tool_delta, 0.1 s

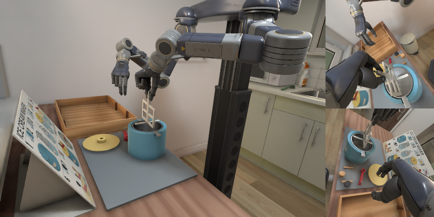R -177 226 940, 0 100 0, 3 0 -100, 48, tips 15 15 125, 24 78 125, 6 78 126, -10 40 66, -21 39 60. L -42 193 737, -5 100 7, 56 8 -82, 1, tips 15 -35 125, 16 -59 126, 7 -44 63, -10 -42 56, -22 -41 51. Base. Camera 445, 2 31 95, 100 -5 0

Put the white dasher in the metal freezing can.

R500500500t500500500i500500500r500500500l500500500 L499501501501500497499t501490497i502510497m500500500r500500500l500500500 B500500500
